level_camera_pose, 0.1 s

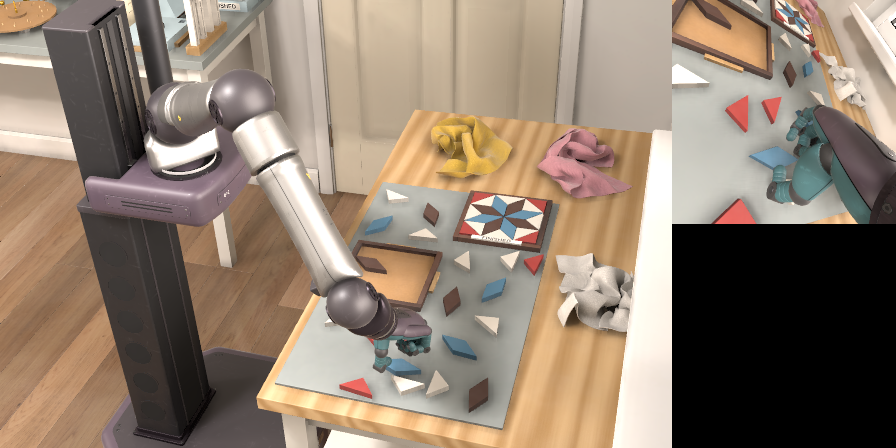R 33 1094 1152, 0 100 0, 70 0 71, 22, tips 17 21 106, 17 73 107, 6 44 74, -10 40 66, -22 39 60. Base. Camera 1123, -4 57 82, 100 7 0
R508773538500600500570500571022t500500500i500500500m500500500r500500500l500500500 B500500500

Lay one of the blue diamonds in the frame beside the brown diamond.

R508774538500600500570500571022t499499500r500500499
